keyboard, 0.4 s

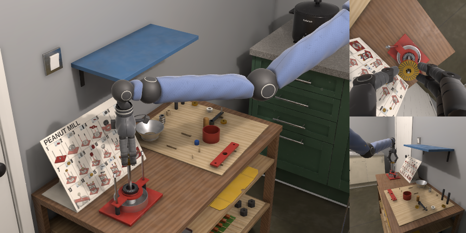R -180 1104 1605, 1 100 1, 16 1 -99, 43, tips 0 -33 176, 15 33 178, -15 32 177. Base. Camera 2129, -1 51 86, 100 1 0

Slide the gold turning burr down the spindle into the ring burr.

> f24 x15
